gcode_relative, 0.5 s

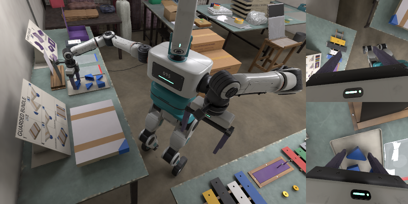R 332 -680 30, 0 0 -100, -75 -66 0, 89. L 376 324 369, 0 0 -100, 0 -100 0, 128. Base. Camera 787 395 904, -57 -42 -70, -64 76 7

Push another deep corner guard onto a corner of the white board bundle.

T1 G91 G1 X0.1 Y0.2 Z6.2 A0.0 B0.0 C0.0 S66.6
